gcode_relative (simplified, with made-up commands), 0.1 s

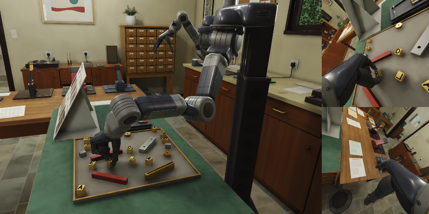R 340 -400 312, 0 -1 -100, 97 -26 0, 96, tips 15 -12 123, 21 106 124, 4 106 125, -13 107 122, -28 104 102. L 484 493 32, 0 1 -100, -74 67 1, 9, tips 15 -30 125, 15 -64 126, 6 -44 74, -10 -40 66, -21 -39 60. Base. Camera 297 1156 446, 3 -95 -32, -100 -4 2

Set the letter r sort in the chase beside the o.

T2 G91 G1 X0.0 Y0.0 Z0.0 A0.0 B0.0 C0.0 S0.0
T2 M100 (thumb) 1.0 -3.4 -0.8
T2 M100 (index) 0.9 6.5 -0.7
